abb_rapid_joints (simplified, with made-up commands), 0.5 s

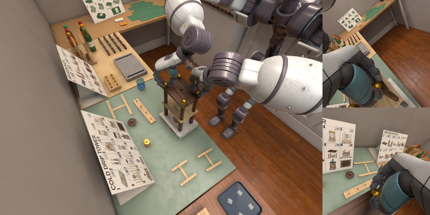R joints 134 30 -107 101 75 -100 122, 759 -105 327, 0 2 -100, 58 -81 -1, 15, tips 21 40 153, 34 75 154, 9 76 154. L joints 125 39 -94 97 126 -67 -53, 673 30 331, 1 0 -100, 25 97 0, 14, tips 22 -41 152, 33 -76 154, 9 -76 154. Torso joints 468. Base. Camera 1063 317 861, -31 -49 -82, -81 58 -4
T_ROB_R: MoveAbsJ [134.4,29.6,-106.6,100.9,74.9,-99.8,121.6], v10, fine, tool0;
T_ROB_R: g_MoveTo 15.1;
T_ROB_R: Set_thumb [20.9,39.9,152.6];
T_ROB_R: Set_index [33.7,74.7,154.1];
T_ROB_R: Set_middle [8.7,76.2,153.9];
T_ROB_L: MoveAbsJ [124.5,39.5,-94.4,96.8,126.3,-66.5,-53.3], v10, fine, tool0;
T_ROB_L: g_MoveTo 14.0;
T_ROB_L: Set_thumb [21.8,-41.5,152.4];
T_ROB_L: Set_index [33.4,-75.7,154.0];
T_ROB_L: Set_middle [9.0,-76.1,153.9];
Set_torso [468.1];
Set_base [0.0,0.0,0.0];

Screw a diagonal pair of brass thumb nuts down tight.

T_ROB_R: MoveAbsJ [136.9,24.6,-111.3,95.2,83.5,-103.8,133.7], v50, fine, tool0;
T_ROB_R: g_MoveTo 0.3;
T_ROB_R: Set_thumb [22.9,53.9,148.5];
T_ROB_R: Set_index [31.7,67.8,152.1];
T_ROB_R: Set_middle [9.0,69.4,151.1];
T_ROB_L: MoveAbsJ [122.5,35.7,-92.6,90.9,130.9,-76.6,-68.1], v50, fine, tool0;
T_ROB_L: g_MoveTo 0.0;
T_ROB_L: Set_thumb [22.2,-61.6,145.3];
T_ROB_L: Set_index [31.5,-64.9,150.3];
T_ROB_L: Set_middle [8.4,-66.9,149.8];
Set_base [-0.1,-0.1,0.0];
